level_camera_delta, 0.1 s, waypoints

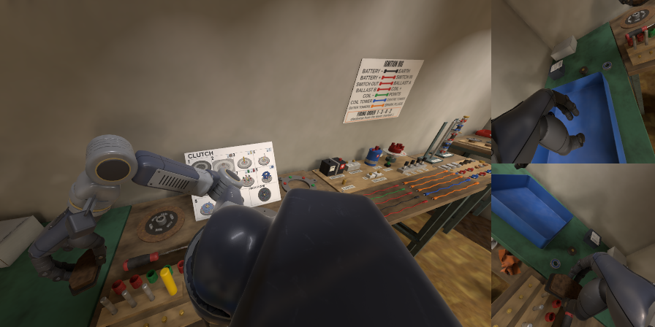R -322 339 181, 0 100 0, -91 0 -42, 33, tips 15 22 124, 24 70 126, 6 70 126, -10 44 56, -22 42 51. L -398 339 -241, 0 100 0, 71 0 -71, 31, tips 15 -23 125, 24 -69 125, 7 -70 126, -10 -40 66, -22 -39 59. Base. Head -80 30. Camera 582, 0 50 87, 100 0 0

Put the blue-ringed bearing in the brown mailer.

R499499499500500500486t504535488i498481494m500482493r500499501l501500500 L500500499500501500501t500500500i500500500m500500499r500500500l500500500 B498499485 E504501
